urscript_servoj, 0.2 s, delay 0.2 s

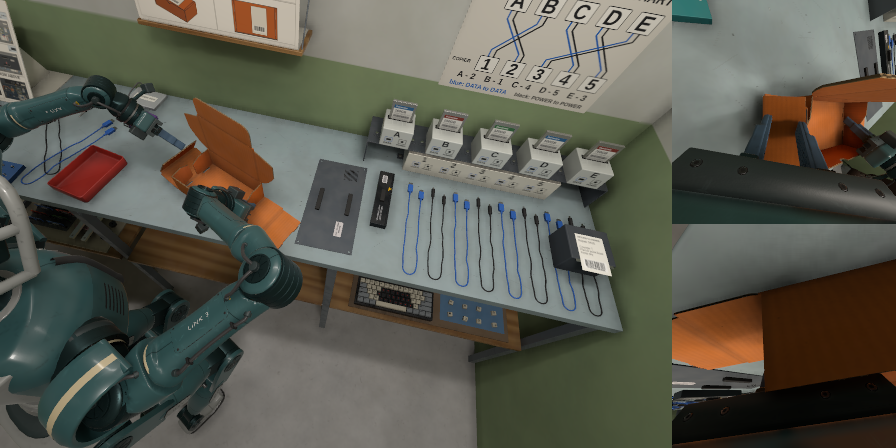R joints 114 22 -113 111 -113 67 -85, 506 -43 23, 61 3 -79, -4 100 1, 3. L joints 91 66 -77 105 -77 67 -145, 508 232 88, 37 -49 -79, -17 -87 46, 33. Torso joints 247. Base. Camera 210 -493 779, 45 25 -86, 59 -81 8
servoj([1.9943, 0.3827, -1.9802, 1.9438, -1.9748, 1.1713, -1.4867]) # right
rq_move(249) # right
servoj([1.5911, 1.1462, -1.3410, 1.8274, -1.3457, 1.1678, -2.5364]) # left
rq_move(178) # left
set_torso([0.247])
set_base([0.000, 0.000, 0.0000])

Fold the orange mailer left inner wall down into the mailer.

servoj([1.9807, 0.3761, -1.9947, 1.9431, -1.9979, 1.1652, -1.4773]) # right
rq_move(255) # right
servoj([1.5276, 1.1299, -1.3557, 1.8940, -1.3899, 0.9281, -2.5663]) # left
rq_move(116) # left
